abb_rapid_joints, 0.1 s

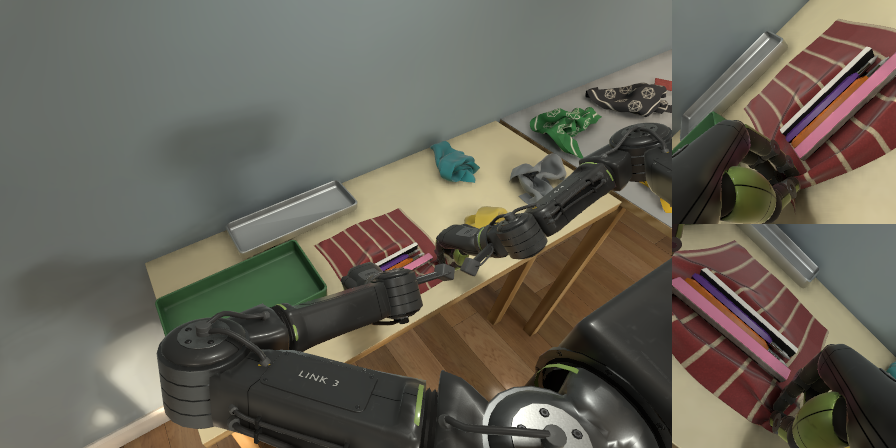R joints 71 36 -104 126 23 -80 94, 398 -73 795, 3 0 -100, 99 13 3, 0, tips 15 42 123, 16 55 125, 7 45 63, -10 42 56, -22 42 51. L joints 83 45 -114 129 -153 70 -85, 403 125 807, 1 0 -100, -99 14 -1, 0, tips 21 -49 121, 24 -60 127, 5 -44 120, -11 -43 56, -22 -41 51. Torso joints 381. Base. Camera 53 390 1515, 59 -32 -74, -50 -87 -2
T_ROB_R: MoveAbsJ [71.4,35.8,-103.8,125.9,23.4,-80.3,94.1], vmax, fine, tool0;
T_ROB_R: g_MoveTo 0.0;
T_ROB_R: Set_thumb [15.0,41.6,122.9];
T_ROB_R: Set_index [16.3,54.9,124.5];
T_ROB_R: Set_middle [6.7,45.1,63.0];
T_ROB_R: Set_ring [-10.1,42.3,56.1];
T_ROB_R: Set_little [-21.9,41.9,51.2];
T_ROB_L: MoveAbsJ [82.8,44.8,-113.7,129.1,-153.2,70.1,-85.1], vmax, fine, tool0;
T_ROB_L: g_MoveTo 0.0;
T_ROB_L: Set_thumb [20.8,-49.0,121.4];
T_ROB_L: Set_index [23.8,-60.5,126.5];
T_ROB_L: Set_middle [5.4,-44.2,119.7];
T_ROB_L: Set_ring [-10.5,-42.8,55.9];
T_ROB_L: Set_little [-22.2,-41.5,50.6];
Set_torso [381.1];
Set_base [0.0,0.0,0.0];

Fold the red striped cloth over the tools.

T_ROB_R: MoveAbsJ [72.1,36.1,-103.0,126.0,25.2,-80.2,93.4], vmax, fine, tool0;
T_ROB_R: Set_thumb [17.1,54.3,117.7];
T_ROB_R: Set_index [19.0,42.4,119.6];
T_ROB_R: Set_middle [6.6,45.1,62.9];
T_ROB_R: Set_ring [-10.3,43.5,55.6];
T_ROB_R: Set_little [-21.5,41.9,51.2];
T_ROB_L: MoveAbsJ [83.6,44.9,-113.4,129.1,-151.5,70.0,-85.9], vmax, fine, tool0;
T_ROB_L: Set_thumb [17.8,-61.0,116.4];
T_ROB_L: Set_index [21.5,-44.6,121.5];
T_ROB_L: Set_middle [5.4,-45.2,120.7];
T_ROB_L: Set_ring [-10.7,-43.0,55.8];
T_ROB_L: Set_little [-21.7,-41.5,50.9];
Set_base [0.0,0.1,0.0];
